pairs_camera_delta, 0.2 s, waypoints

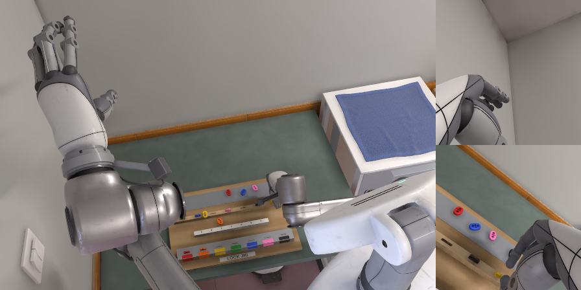R 182 174 1397, 7 65 76, -16 -74 65, 4, tips 17 36 122, 18 66 123, 7 47 80, -11 43 71. L -183 -119 623, -3 -64 77, 44 68 58, 104, tips 9 10 133, 25 -112 135, 6 -113 135, -11 -113 131. Base. Camera 1235, -8 -65 -76

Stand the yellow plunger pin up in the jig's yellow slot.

R: position x=+0 y=+4 z=+5 rotation rx=+0.0 ry=+0.1 rz=+0.1 grip=+1 thumb thumb_x=+0 thumb_y=+0 thumb_z=+0 index index_x=+0 index_y=+1 index_z=+0 middle middle_x=+0 middle_y=+0 middle_z=+0 ring ring_x=+0 ring_y=+0 ring_z=+0 | L: position x=+0 y=+0 z=+0 | base forward=+0 left=+0 turn_left=+0.0
